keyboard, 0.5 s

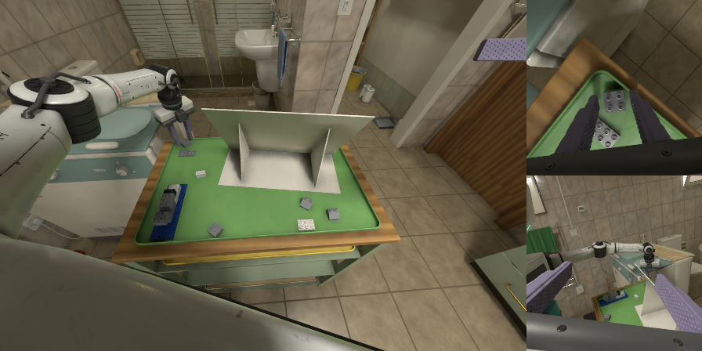R 294 51 223, -97 7 23, 24 34 91, 128. L -331 466 584, -14 98 11, 62 0 79, 48. Base. Head 15 50. Camera 499, 0 77 64, 100 0 0

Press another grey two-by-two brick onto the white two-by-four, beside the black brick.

L> x48
